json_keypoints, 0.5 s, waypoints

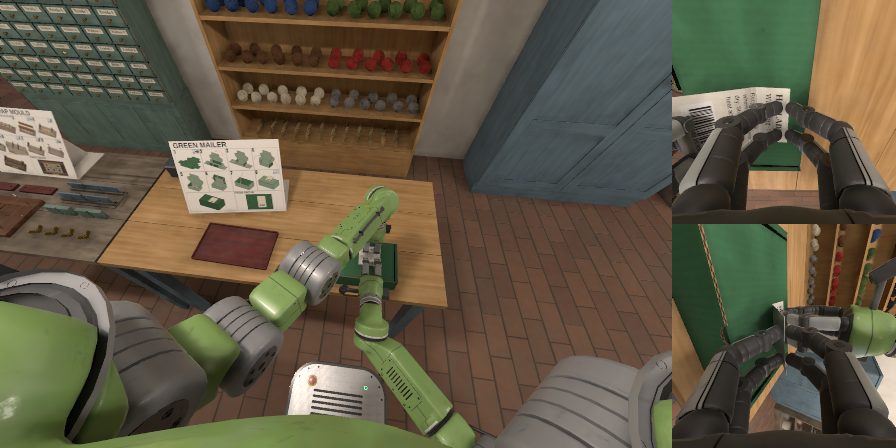R 462 -63 121, 91 0 -41, 41 0 91, 1, tips 18 -8 146, 18 9 146, -18 9 145, -18 -8 146. L 552 -64 91, 1 0 -100, 100 0 1, 2, tips 18 9 146, 18 -9 146, -18 -9 146, -18 9 146. Base. Camera 101 8 869, 56 7 -82, 12 -99 0
{"right": {"points": [352.8, -62.1, 170.6, 458.0, -62.6, 112.0, 466.5, -62.5, 130.9], "thumb": [18.2, -7.8, 146.0], "index": [18.4, 8.9, 146.2], "middle": [-18.4, 8.9, 145.1], "ring": [-18.4, -7.5, 145.5]}, "left": {"points": [551.2, -64.0, 211.5, 563.2, -63.9, 91.6, 541.0, -63.9, 91.4], "thumb": [18.2, 8.8, 146.0], "index": [18.4, -9.4, 146.0], "middle": [-18.4, -9.4, 146.0], "ring": [-18.4, 9.0, 146.0]}, "base": [0.0, 0.0, 0.000]}

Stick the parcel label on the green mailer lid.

{"right": {"points": [352.0, -61.7, 170.7, 454.2, -62.1, 105.3, 468.6, -62.0, 137.5], "thumb": [18.2, -16.5, 146.2], "index": [18.4, 14.3, 146.5], "middle": [-18.4, 13.4, 146.3], "ring": [-18.4, -17.3, 146.7]}, "left": {"points": [549.7, -61.8, 202.5, 562.8, -61.5, 82.5, 536.5, -61.5, 82.5], "thumb": [18.7, 11.3, 147.0], "index": [18.4, -10.9, 147.5], "middle": [-18.4, -10.8, 147.0], "ring": [-18.4, 10.5, 146.7]}, "base": [-0.1, -0.5, 0.000]}
